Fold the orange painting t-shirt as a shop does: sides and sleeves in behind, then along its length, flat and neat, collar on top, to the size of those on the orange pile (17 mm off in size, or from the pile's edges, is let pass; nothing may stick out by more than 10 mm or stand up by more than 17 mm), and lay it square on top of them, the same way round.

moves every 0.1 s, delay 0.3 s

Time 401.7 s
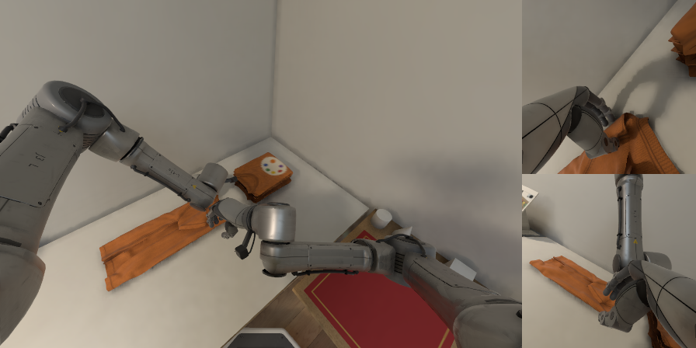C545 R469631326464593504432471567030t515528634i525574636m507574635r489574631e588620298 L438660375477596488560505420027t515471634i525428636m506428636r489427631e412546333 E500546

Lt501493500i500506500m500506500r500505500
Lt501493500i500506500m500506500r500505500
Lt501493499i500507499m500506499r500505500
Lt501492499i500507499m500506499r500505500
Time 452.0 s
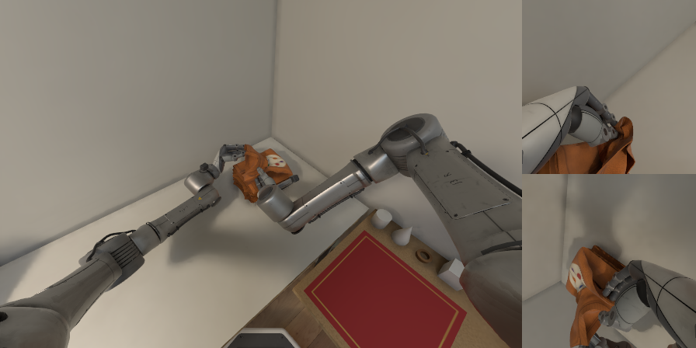C545 R500634384462502593525596509028t515529634i525573636m506573635r489573632e580562334 L485630412598498521521515403000t517456635i527442636m506443636r489449632e412620297 E500546

Lt502482493
Lt502482493
R501499499 Lt502482493
Lt502482493
Lt502482493
Lt502482493
Lt502482493
Lt502482493
R500499499499500500500 Lt502482493
R500500499497500500500 Lt502482493
R499500499494500500500 Lt502482493
R497500499491501501500 Lt502482493
R496501501488501501500 Lt502482493
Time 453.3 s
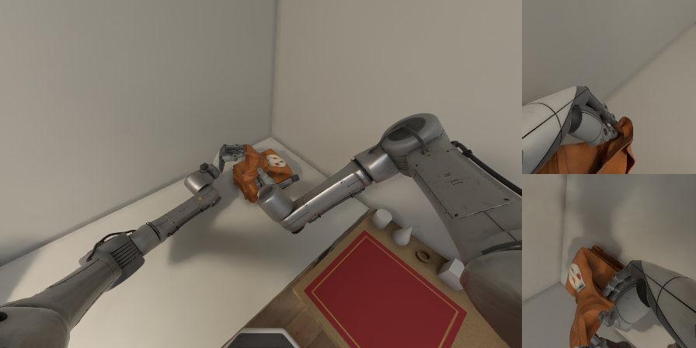C545 R500634384462502593525596508028t515529634i525573636m506573635r489573632e580562334 L485630412598498521521515403000t517456635i527442636m506443636r489449632e412620297 E500546

R496501502487501500500 Lt502482493
R495501503486501500500 Lt502482493
R494500504486501501500 Lt502482493
R494499505487501501500 Lt502482493
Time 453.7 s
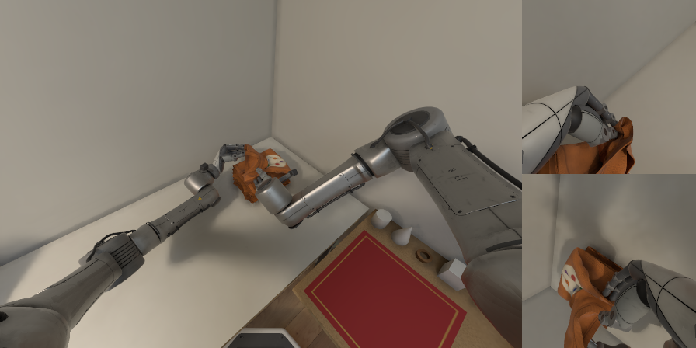C545 R499636384463516591525597493028t515529634i525573636m506573635r489573632e580556335 L485630412598497521521515403000t517456635i527442636m506443636r489449632e412620297 E500546

R494499505488501500500 Lt502482493
R495499503491500500500 Lt502482493
R497498502494500501500 Lt502482493
Lt502482493
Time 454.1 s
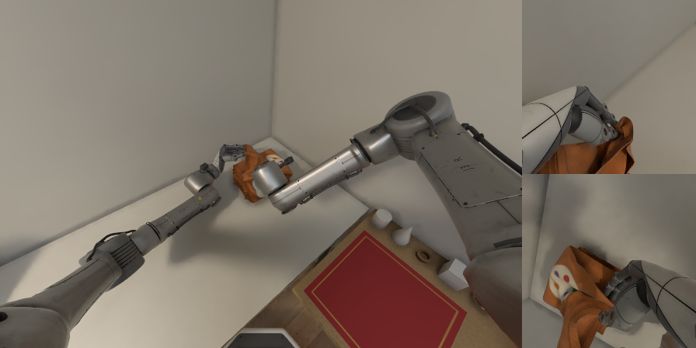C545 R496637386464534587524593473028t515529634i525572636m506572635r489573632e576549336 L485630412598497521521515403000t517456635i527442636m506443636r489449632e412620297 E500546

R500499499499500500500 Lt502482493
Lt502482493
Lt502482493
Lt502482493
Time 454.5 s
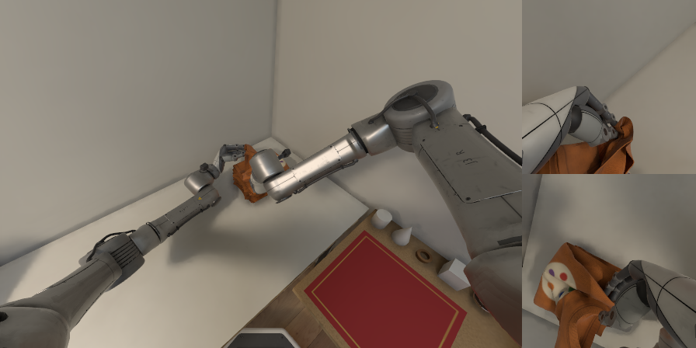C545 R495637387464540584523591466028t515529634i525572636m506572635r489573632e575547336 L485630412598497521521515403000t517456635i527442636m506443636r489449632e412620297 E500546

R501499500499500499500 Lt502482493
R500499500497500498500 Lt502482493
R499499502493501497500 Lt502482493
R499499503488501496500e481478502 Lt502482493
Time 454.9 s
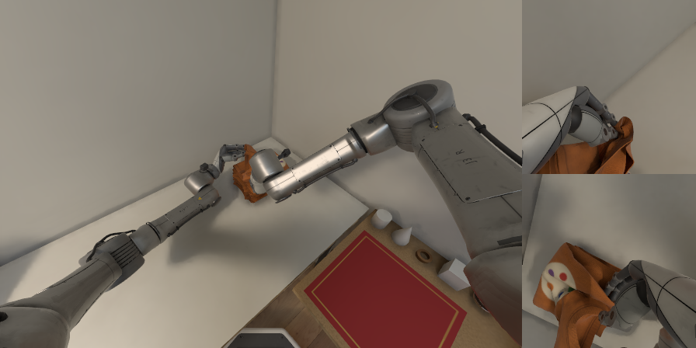C545 R495637387464541584524591465028t515529634i525572636m506572635r489573632e575547336 L485630412598498521521515403000t517456635i527442636m506443636r489449632e412620297 E500546

R499498503486501495500 Lt502482493
R499498504486501495500 Lt502482493
R499498504486501495500 Lt502482493
R499498503487500494500 Lt502482493
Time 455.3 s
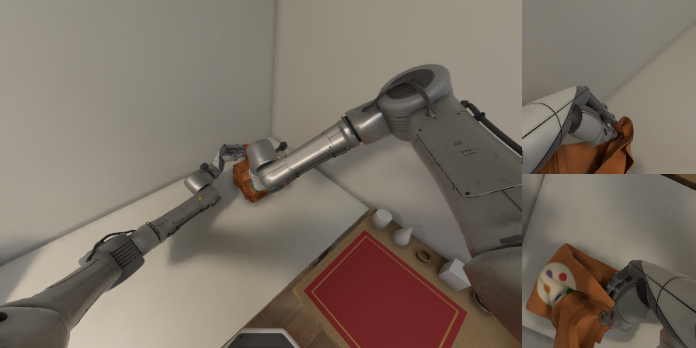C545 R494637388468555577528583452028t515529634i525572636m506572635r489573632e568538337 L485630412598498521521515403000t517456635i527442636m506443636r489449632e412620297 E500546

R499499501490500495500 Lt502482493
R499500500493501497500 Lt502482493
R500499500496501499500 Lt502482493
Lt502482493
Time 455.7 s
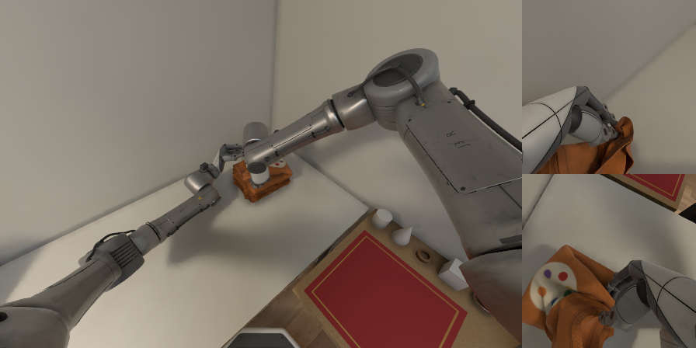C545 R494638389473571565534571438028t515529634i525572636m506572635r489573632e560536337 L485630412598497521521515403000t517456635i527442636m506443636r489449632e412620297 E500546

Lt502482493
Lt502482493
Rt500501500i500499500m500499500r500498500 Lt502482493
R501500498t501504500i500495500m500496500r500495500 Lt502482493
R502501497i500495500m500495500r500494500 Lt502482493
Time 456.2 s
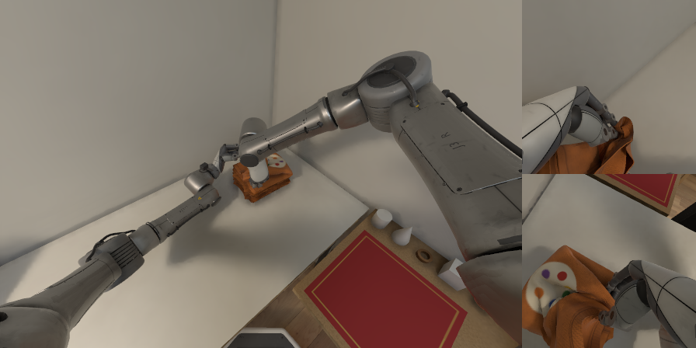C545 R494638390474573563534568435028t515529634i525572636m506572635r489573632e559536337 L485630412598497521521515403000t517456635i527442636m506443636r489449632e412620297 E500546

R502502497t501504500i500494500m500495500r500494500 Lt502482493
R502502497t501504500i500494500m500495500r500494500 Lt502482493
R502501497i500494500m500495500r500494500 Lt502482493
R502501497t501504500i500494500m500495500r500494500 Lt502482493
R502501497t501504500i500494500m500495500r500494500 Lt502482493
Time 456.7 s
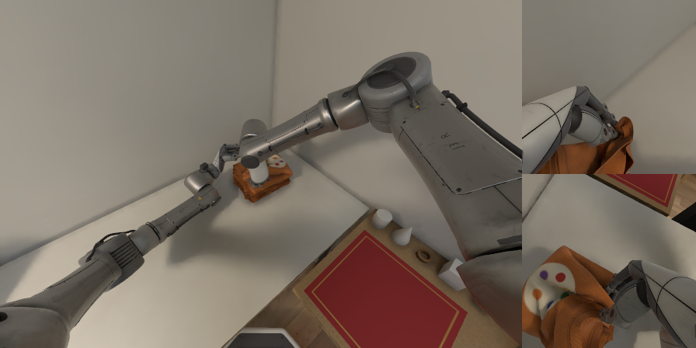C545 R494639389474573563534568435016t516534634i525565636m506566635r489565632e559537337 L485630412598497521521515403000t517456635i527442636m506443636r489449632e412620297 E500546

Ri500494499m500495500r500494500 Lt502482493
Rt501504500i500493499m500495500r500494499 Lt502482493
R501499498t501504500i500494499m500495500r500494499 Lt502482493
Rt501505500m500495500 Lt502482493
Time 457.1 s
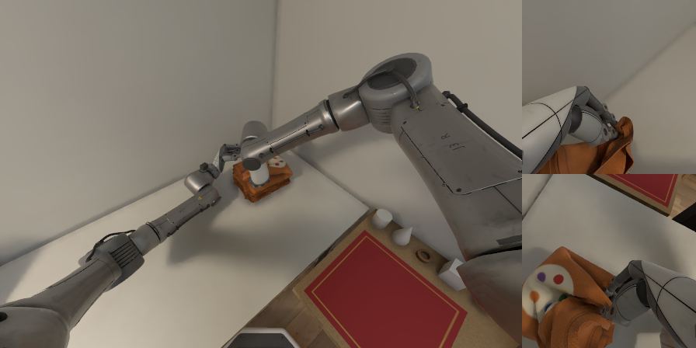C545 R494640388474573563534568435005t516538634i525558636m506560635r489557632e560537337 L485630412598497521521515403000t517456635i527442636m506443636r489449632e412620297 E500546

Ri499495499m500494500r500498500 Lt502482493
Ri499497499m500498499 Lt502482493
Rt502513496i498493497m500496497 Lt502482493
Rt502520493i497490496m499494496 Lt502482493
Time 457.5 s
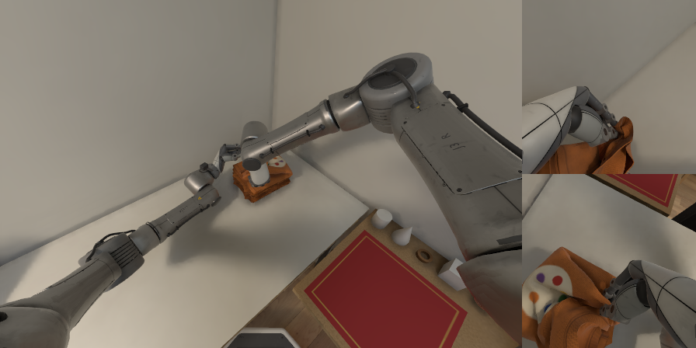C545 R495640388474573563534568435002t516537636i526555636m507555637r489551631e560537337 L485630412598497521521515403000t517456635i527442636m506443636r489449632e412620297 E500546

Rt502521493i497489496 Lt502482493
Rt502521493 Lt502482493
Rt502520493 Lt502482493
Rt502521493 Lt502482493
Rt502521493 Lt502482493
Rt502521493 Lt502482493
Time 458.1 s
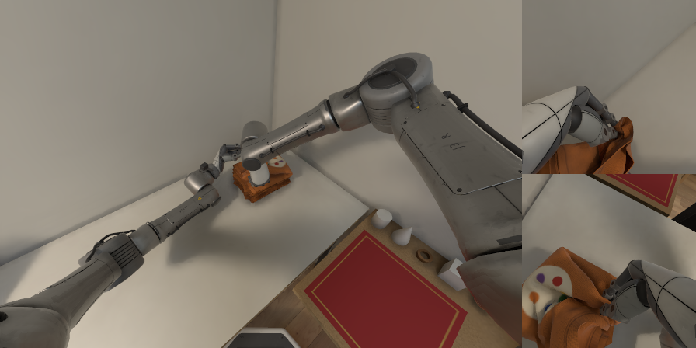C545 R495640388474573563534568435000t516538635i526554636m506556636r489551631e560537337 L485630412598497521521515403000t517456635i527442636m506443636r489449632e412620297 E500546

Rt502521493 Lt502482493
Rt502521493 Lt502482493
Rt502521493 Lt502482493
R501499499501500500500t502521493 Lt502482493
R501498498502499501500t502521493 Lt502482493
R502497498503499502500t502521493 L500499498t502482493
R504496498504499502500t502521493 Lt502482493
R505495497506498503500t502521493e509494499 L500499498t502482493
R504495495507497504500t502521493i496489496 L499498498t502482493
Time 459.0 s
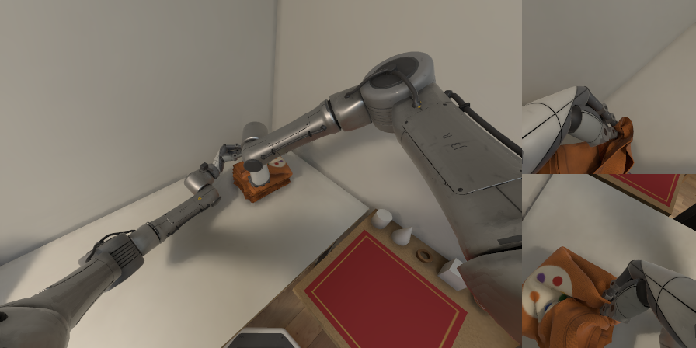C545 R495639388472571564533570437000t516538635i526554636m506556636r489551631e561536337 L485630412598497521521515403000t517456635i527442636m506443636r489449632e412620296 E500546

R506495494508496505500t502521493 L499499498t502482493
R507495493509496505500t502521493 L499499498t502482493
R507496493509497505500t503521493 L500499498t502482493
R507497492509497506500t503521493 L500499498t502482493
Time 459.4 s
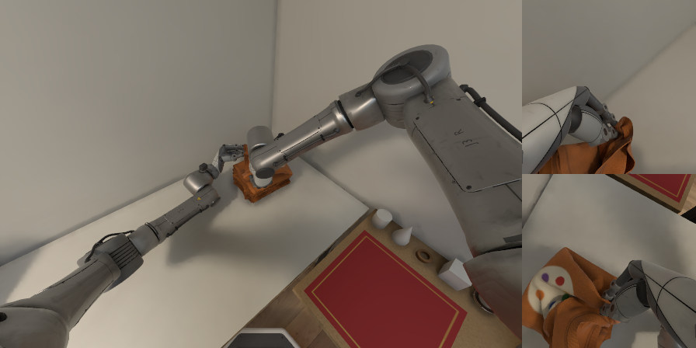C545 R496638387467564569532576444000t516538635i526554635m506555636r489551631e565534337 L484630411598497521521515403000t517456635i527442636m506443636r489449632e411620296 E500546

R507498491509496506500t503521493 L499499498t502482493
R507498491510496506500t503521493 L499499498t502482493
R507499492510496505500t503521493 L499499498t502482493
R507500492509496505500t503521493 L499499498t502482493
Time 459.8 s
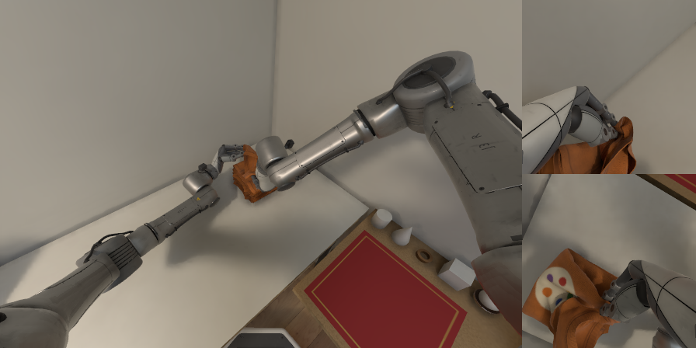C545 R498636384459552575528586457000t516538635i525553635m506555636r489551631e575536336 L484630411598498521521515403000t517456635i527442636m506443636r489449632e411621296 E500546

R506500492509496505500t503521493 L499499498t502482493
R506500493509497505500t503521493 L499500498t502482493
R505501494507498505500t503521493 L499500498t502482493
R504501495505498504500t503521493 L499499498t502482493
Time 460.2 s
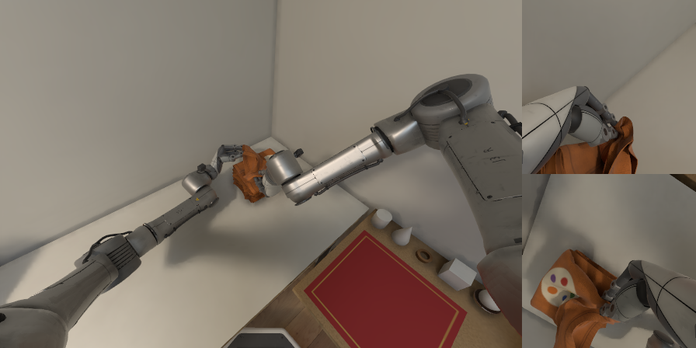C545 R501635381450536579523593472000t516538636i525553635m506555636r489551631e588546333 L483630411598498521521515403000t517456635i527442636m506443636r489449632e410621296 E500546

R503500497504498502500t503522493 Lt502482493
R501500498t503522493 Lt502482493
R500500498t503522493 Lt502482493
R500499499501500501500t503522492 Lt502482493
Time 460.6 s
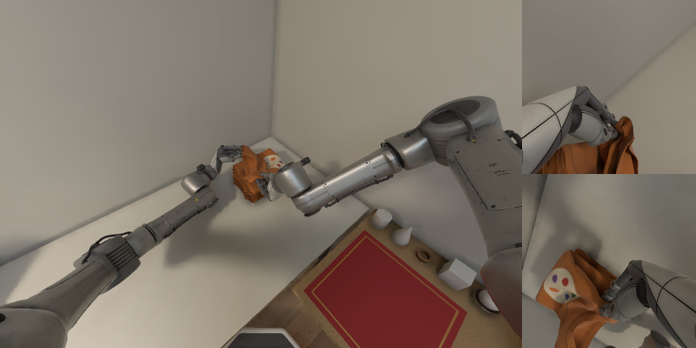C545 R502635379447527580519596480000t516538636i525553635m506555636r489551631e594552331 L482630411598498521521515403000t517456635i527442636m506443636r489449632e410621295 E500546

Rt503522492m500493497 Lt502482493
Rt503522492 Lt502482493
Rt503522493 Lt502482493
Rt503522493 Lt502482493
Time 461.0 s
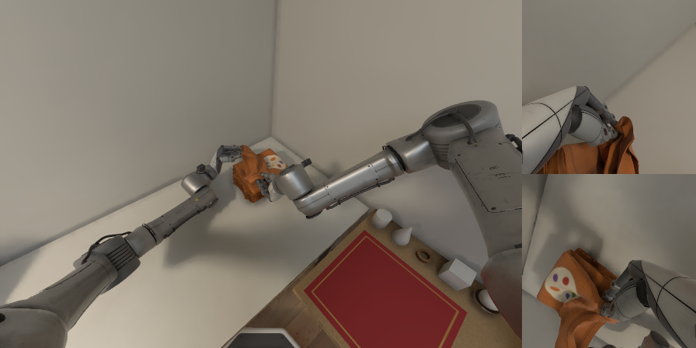C545 R503635379446526580518597482000t516538636i525553635m506555636r489551631e595554330 L482630411598498521521515403000t517456635i527442636m506443636r489449632e410621295 E500546

Rt503522493 Lt502482493
Rt503522493 Lt502482493
Rt503522492 Lt502482493
Rt503522492 Lt502482493
Rt503522493 Lt502482493
Rt503522493 Lt502482493
Rt503522493 L499499499t502482493
R500500498t503522492 Lt502482493
R500502498501501500500t503522492 L498500498t502482493
R501503497501502500500t503522493 L497501498t502482493
R501503497502502501500t503522493 L496502499t502482493
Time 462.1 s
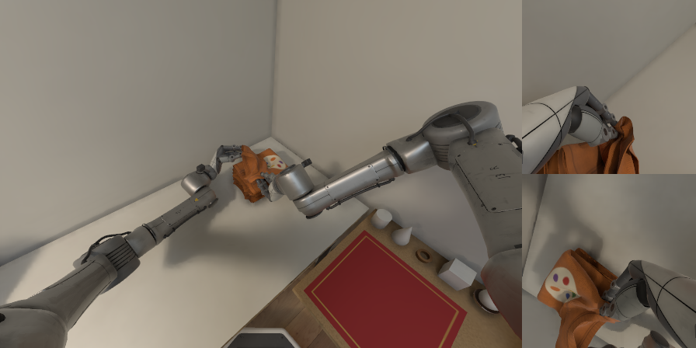C545 R503635379446525580518597482000t516538636i525553635m506555636r489551631e595554330 L482630411598498521521515403000t517456635i527442636m506443636r489449632e409620295 E500546

R500503497502503501500t503522493 L495502499t502482493
R501504497502503501500t503522492 L495501499t502482493e502499502
R501504496502502501500t503522492 L495501498t502482493e503500502
R501503497501502501500t503522492 L497501498t502482493
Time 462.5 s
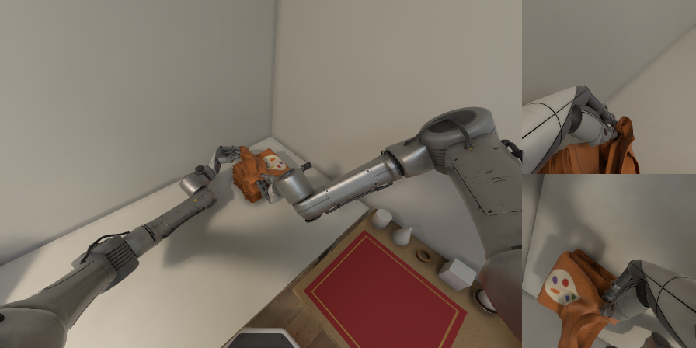C545 R503637379449523583517597483000t516538636i525553635m506555636r489551631e595557330 L480632411598498521521515403000t517456635i527442636m506443636r489449632e409620295 E500546

R500501498t503522493 L498501499t502482493
R500501498501501500500t503522493 L499500499t502482493
Rt503522493 Lt502482493
Rt503522492 Lt502482493
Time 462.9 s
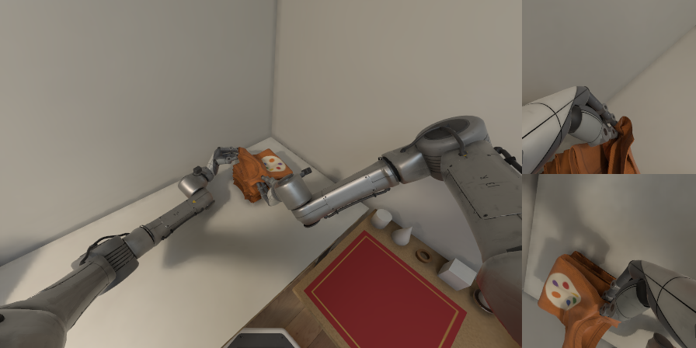C545 R503639378451521584515598484000t516538636i525553635m506555636r489551631e595561329 L479633410598498521521515403000t517456635i527442636m506443636r489449632e409621295 E500546

Rt503522492 Lt502482493
Rt503522492 Lt502482493
Rt503522493 Lt502482493
Rt503522493 Lt502482493
Rt503522493 Lt501485494i497510496m500505497r500498500
Rt503522492 Lt500496497i498502498m501498498r500491500
Rt503522492 Lt499508499i499489500m501490499r500487500
Rt503522492 Lt498512500i499487500m500488499r500485500
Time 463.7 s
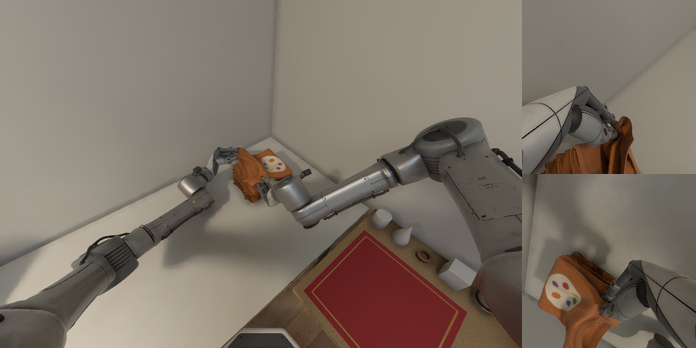C545 R503639378451521585515598485000t516538636i525553635m506555636r489551631e595561329 L479633410598498521521515403000t517456635i527442636m506443636r489449632e409621295 E500546

Rt503522493 Lt498513501i499489499m500489500
Rt503522493 Lt499506500i499496499m500495500r500494500
Rt503522493 Lr500497500
Rt503522492 Li500501500m500501500
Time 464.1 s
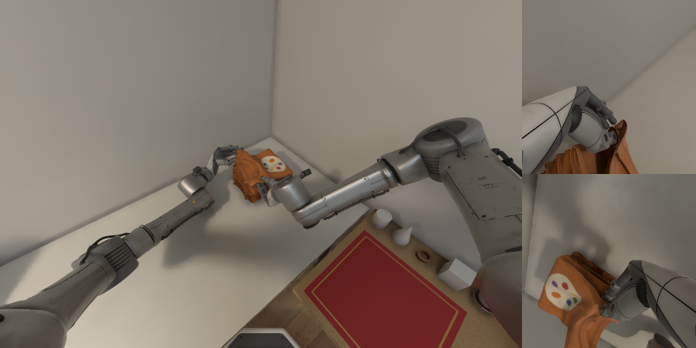C545 R503639378451521585515598485000t516538636i525553635m506555636r489551631e595561329 L479633410598498521521515403020t516467634i525430636m506431635r489433632e409621295 E500546

Rt503522492
Rt503522492
Rt503522493 L499499499
Rt503522493
Rt503522493 L497498498499500501500
Rt503522492 L495498497
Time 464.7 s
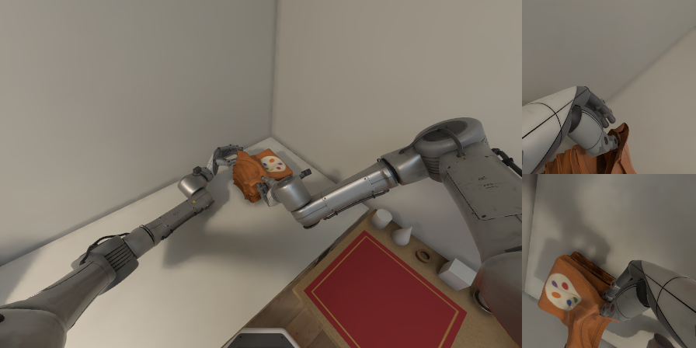C545 R503639378451521585515598485000t516538636i525553635m506555636r489551631e595561329 L478633410598498521521515403022t515469634i525430635m506430635r489430632e409621295 E500546

Rt503522492 L492498496499500501500
Rt503522492 L489498496499500502500
Rt503522493 L486498495499500503500
Rt503522493 L485497495498500503500
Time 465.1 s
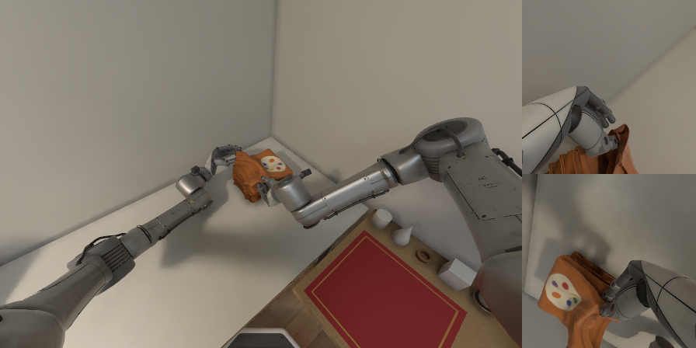C545 R503639378451521585515598485000t516538636i525553635m506555636r489551631e595561329 L476633410598499521521514403022t515469634i525431635m506430635r489430632e406620294 E500546

Rt503522493 L484497494498500502500
Rt503522492 L484497493498501502500
Rt503522492 L483497493498501503500
Rt503522492 L483496494498500503500
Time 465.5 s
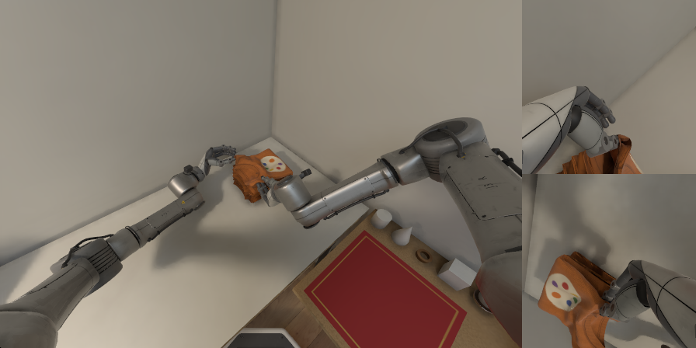C545 R503639378451521585515598485000t516538636i525553635m506555636r489551631e595561329 L470632408598503521521512403022t515469634i525431635m506430635r489430632e399618292 E500546

Rt503522493 L484496493498500503500
Rt503522493 L485495493498500503500
Rt503522493 L486494493
Rt503522493 L487494494499501502500
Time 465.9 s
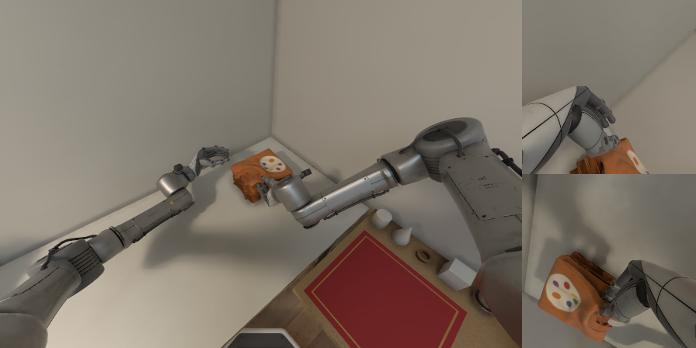C545 R503639378451521585515598485000t516538636i525553635m506555636r489551631e595561329 L462631405597508521520510402022t515469634i525431635m506430635r489430632e391614289 E500546

Rt503522492 L490495495498501502500
Rt503522492 L493496495499500502500
Rt503522492 L495497496
Rt503522493 L498497497499500501500
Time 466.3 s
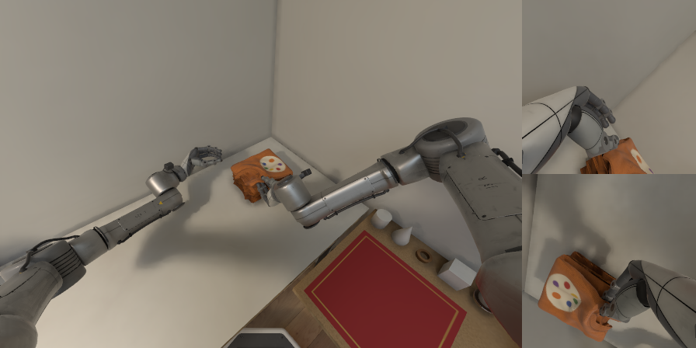C545 R503639378451521585515598485000t516538636i525553635m506555636r489551631e595561329 L456630403597512520519508402022t515469634i525431635m506430635r489430632e385610288 E500546

Rt503522493 L500498498
Rt503522493
Rt503522492
Rt503522492
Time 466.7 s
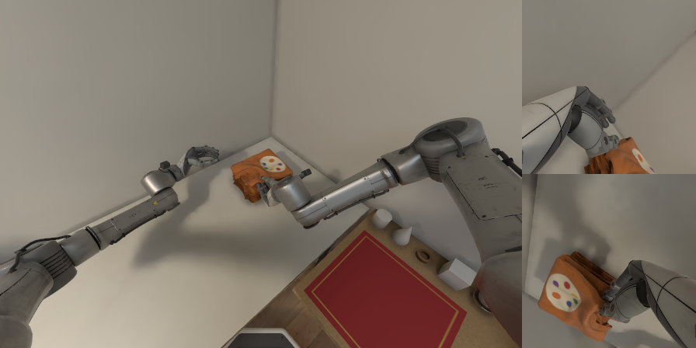C545 R503639378451521585515598485000t516538636i525553635m506555636r489551631e595561329 L455629402597514520519507402022t515469634i525431635m506430635r489430632e383609287 E500546

Rt503522492
Rt503522493
Rt503522493
Rt503522493 L501498499
Rt503522492
Rt503522492
Rt503522492 L501499499
Rt503522493
Rt503522493
Rt503522493
Rt503522493
R501499499499498500500t503522492
R501500499498496500500t503522492
R501501500497494500500t503522492
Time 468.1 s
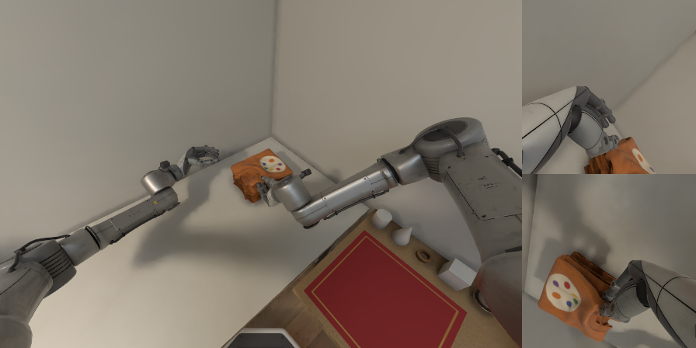C545 R503639378451521585515598485000t516538636i525553635m506555636r489551631e595561329 L455629402597514520519507402022t515469634i525431635m506430635r489430632e383609287 E500546

R502502501497491499500t503522493
R502502501496489499500t503522493
R502502500496489500500t503522493
R502502500496489500500t503522493
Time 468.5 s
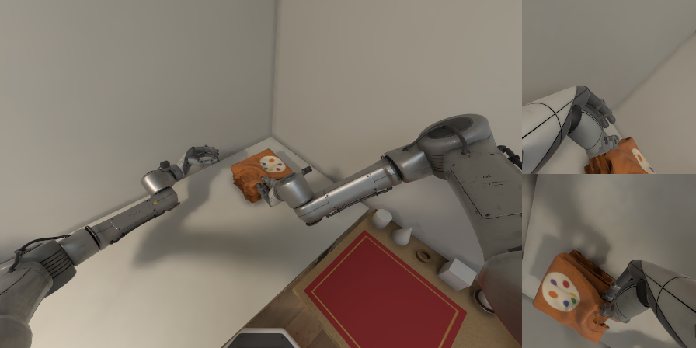C545 R503640378444524579518597483000t516538636i525553635m506555636r489551631e597558329 L455629402597514520519507402022t515469634i525431635m506430635r489430632e383609287 E500546

R502502500496490499500t503522493
R501502500497492499500t503522493
R501501500498495499500t503522492
Rt503522492
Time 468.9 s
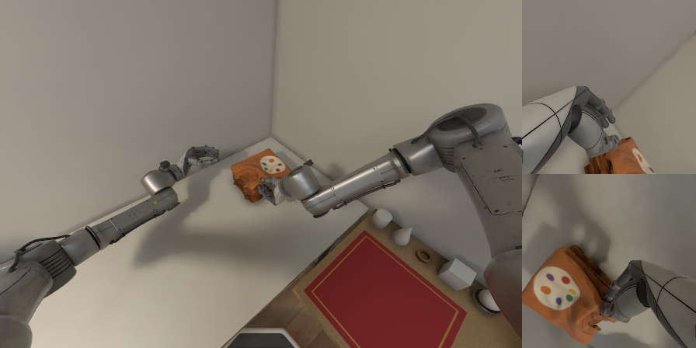C545 R503641378432529568521596480000t516538636i525553635m506555636r489551631e598553329 L455629402597514520519507402022t515469634i525431635m506430635r489430632e382609287 E500546

R500499499499499500500t503522493
Rt503522493
Rt503522493
Rt503522493
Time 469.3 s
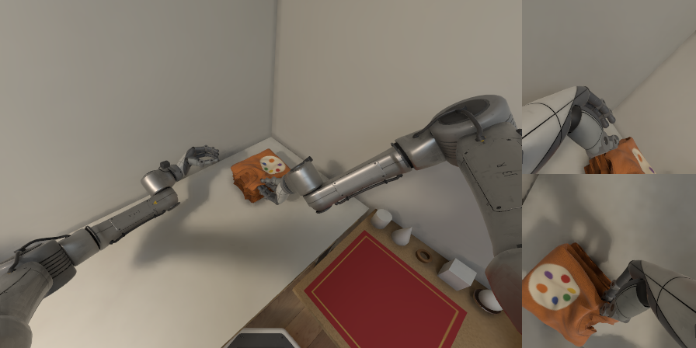C545 R503642378429531563523595479000t516538636i525553635m506555636r489551631e597550329 L455629402597514520519507402022t515469634i525431635m506430635r489430632e382609287 E500546

R501498499t502516495i498495498m500498498r500504501
R501497499t500504497i500506500m500506499r500509500
Rt499496498i500514501m500512499r500515501
Rt499494499i500514500m500512500r500510500
R501499498t499493500i500511499r500508500
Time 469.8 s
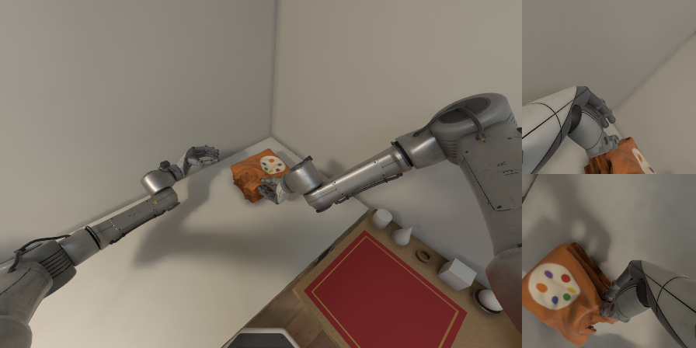C545 R503641378429531563523595479001t517539635i525555636m507557636r489555632e597550330 L455629402597514520519507402022t515469634i525431635m506430635r489430632e382609287 E500546

R502499496500501500500t500497500i500503499m500502500
R504499494500502499500
R506499492499502499500
R508499490499503499500
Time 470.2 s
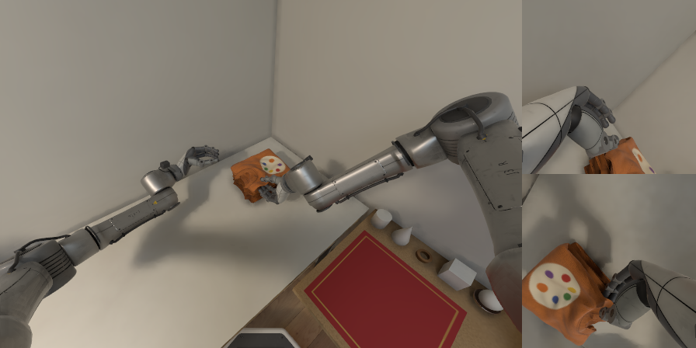C545 R503641377430531564523595478020t516533634i525569635m507569635r489568631e598550329 L455629402597514520519507402022t515469634i525431635m506430635r489430632e382609287 E500546

R509499489499504499500
R509499488498504498500
R509498488498504498500
R508497488499504498500
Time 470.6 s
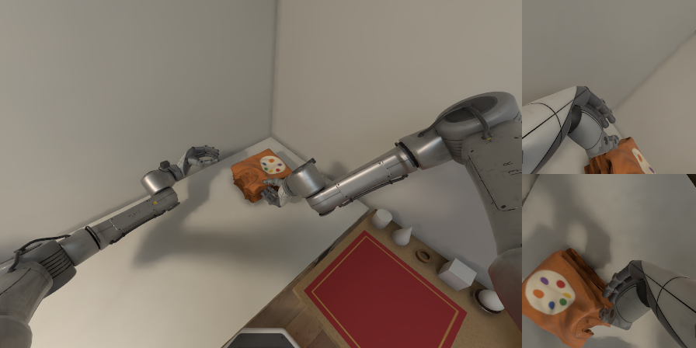C545 R506641374433533566524594476019t516533634i525568635m506568635r489568631e599549329 L455629402597514520519507402022t515469634i525431635m506430635r489430632e382609287 E500546

R507497489499504498500
R507496489498504498500
R506494490498504499500
R504494492499504499500
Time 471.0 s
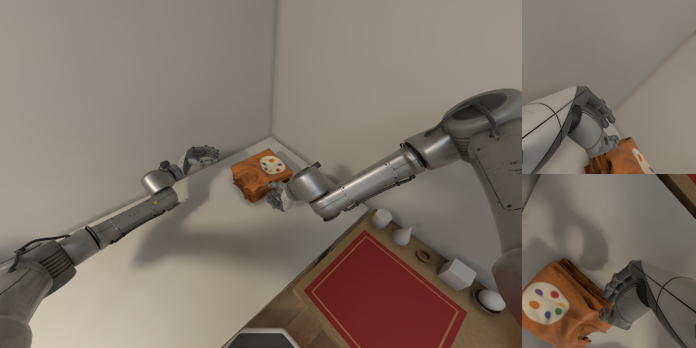C545 R510641369438537569525593472019t516533634i525568635m506568635r489568631e601547328 L455629402597514520519507402022t515469634i525431635m506430635r489430632e382609287 E500546

R503495494499503499500
R502496496499502499500
R501497497
hold
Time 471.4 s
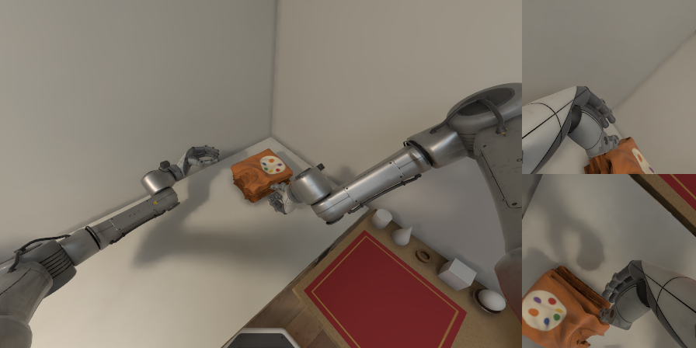C545 R512639366443540572525592469019t516533634i525568635m506568635r489568631e601545328 L455629402597514520519507402022t515469634i525431635m506430635r489430632e382609287 E500546

hold
R501499499
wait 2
R499498499499502501500
R498496499497503503500
R496493498493506506500
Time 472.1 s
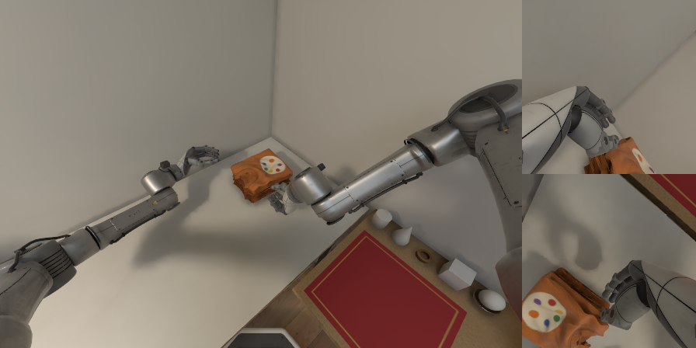C545 R512638365444541572525591468019t516533634i525568635m506568635r489568631e601544328 L455629402597514520519507402022t515469634i525431635m506430635r489430632e382609287 E500546

R495491498490509508500
R494489499490510509500
R494489500489510510500
R494490500489511510500
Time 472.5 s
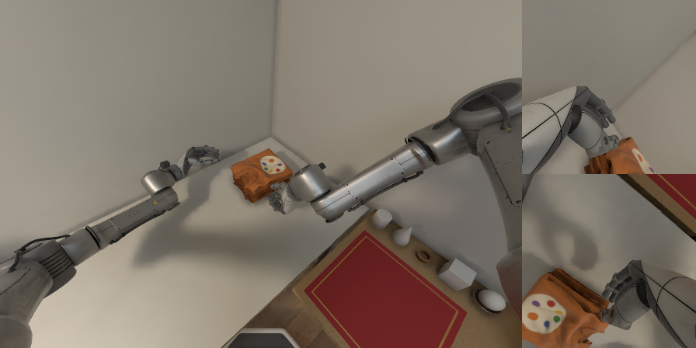C545 R511637365446542573519590462019t516533634i525568635m506568635r489568631e602543328 L455629402597514520519507402022t515469634i525431635m506430635r489430632e382609287 E500546

R494490501489511510500
R493490501489511511500
R493490501490512511500
R494491501490512510500
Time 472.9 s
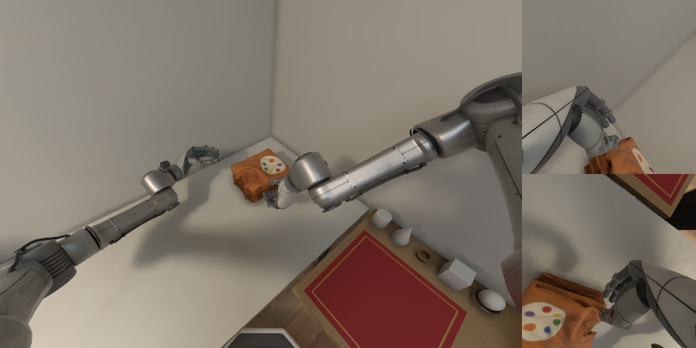C545 R508632366452547574496583444019t516533634i525568635m506568635r489568631e603539327 L455629402597514520519507402022t515469634i525431635m506430635r489430632e382609287 E500546

R494491502490511510500
R494492503490511511500
R494492503491512511500
R494492503491512511500
